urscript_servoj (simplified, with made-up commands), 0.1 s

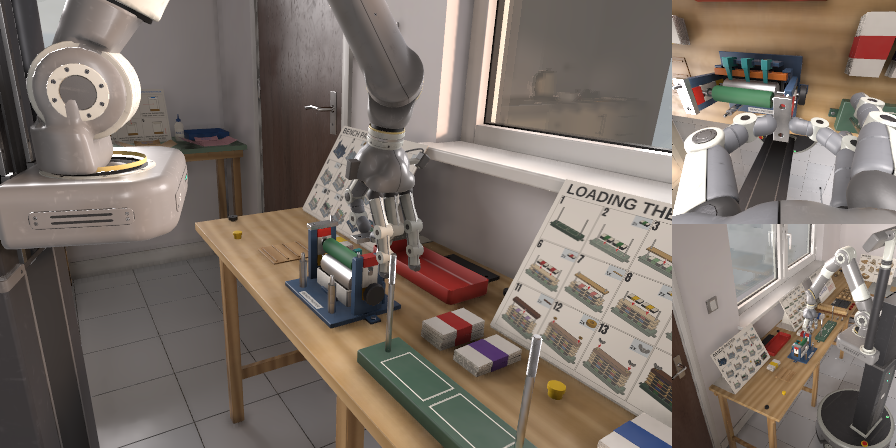R joints -2 25 -1 124 8 40 48, 479 60 163, -5 17 -98, 29 -94 -18, 14, tips 0 -21 158, 30 95 176, 0 16 159, -30 95 176. Torso joints 755. Base. Camera 236 -723 463, 21 92 -32, 98 -22 2
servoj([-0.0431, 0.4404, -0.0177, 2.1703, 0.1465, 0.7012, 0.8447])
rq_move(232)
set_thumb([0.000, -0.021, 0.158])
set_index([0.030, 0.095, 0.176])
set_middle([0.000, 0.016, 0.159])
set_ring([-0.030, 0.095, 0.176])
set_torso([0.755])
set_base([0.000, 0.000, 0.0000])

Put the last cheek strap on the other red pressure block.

servoj([-0.0405, 0.4461, -0.0130, 2.1718, 0.1534, 0.6957, 0.8413])
rq_move(254)
set_thumb([0.000, -0.013, 0.154])
set_middle([0.000, 0.003, 0.152])
set_base([0.000, 0.000, 0.0003])
